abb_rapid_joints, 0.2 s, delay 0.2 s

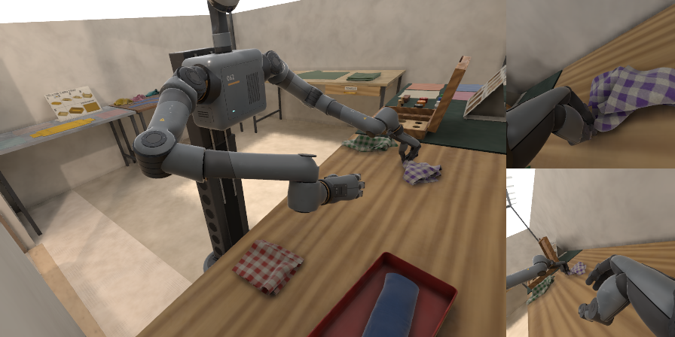R joints 39 63 -54 99 142 -35 -7, 524 -67 965, -39 82 -42, 90 44 0, 36, tips 17 20 123, 26 73 124, 6 73 124, -15 73 121. L joints 19 50 -31 79 23 -52 57, 628 437 816, 1 -1 -100, -90 -45 -1, 0, tips 14 -39 123, 24 -48 124, 6 -49 125, -13 -47 121. Torso joints 705. Base. Camera 749 -716 1379, -58 66 -47, 78 61 -11
T_ROB_R: MoveAbsJ [39.5,63.3,-53.9,99.3,141.6,-35.1,-6.5], vmax, fine, tool0;
T_ROB_R: g_MoveTo 36.5;
T_ROB_R: Set_thumb [17.0,20.3,123.3];
T_ROB_R: Set_index [25.9,73.2,124.5];
T_ROB_R: Set_middle [5.6,73.3,124.2];
T_ROB_R: Set_ring [-14.9,73.1,121.1];
T_ROB_L: MoveAbsJ [18.9,49.5,-31.0,79.0,22.9,-51.7,56.8], vmax, fine, tool0;
T_ROB_L: g_MoveTo 0.0;
T_ROB_L: Set_thumb [14.3,-39.5,123.2];
T_ROB_L: Set_index [23.5,-48.0,124.1];
T_ROB_L: Set_middle [5.6,-48.7,124.6];
T_ROB_L: Set_ring [-12.6,-47.3,120.8];
Set_torso [705.0];
Set_base [0.0,0.0,0.0];

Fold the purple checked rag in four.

T_ROB_R: MoveAbsJ [39.4,63.4,-53.8,99.4,141.6,-35.1,-6.5], vmax, fine, tool0;
T_ROB_R: g_MoveTo 36.7;
T_ROB_R: Set_thumb [17.1,20.1,123.3];
T_ROB_R: Set_index [25.8,73.3,124.5];
T_ROB_R: Set_middle [5.6,73.4,124.2];
T_ROB_R: Set_ring [-15.1,73.0,121.2];
T_ROB_L: MoveAbsJ [17.8,52.0,-29.8,83.1,24.6,-52.4,54.9], vmax, fine, tool0;
T_ROB_L: Set_thumb [20.4,-65.9,111.5];
T_ROB_L: Set_index [22.7,-32.4,116.5];
T_ROB_L: Set_middle [5.6,-40.6,119.9];
T_ROB_L: Set_ring [-12.3,-47.2,120.8];
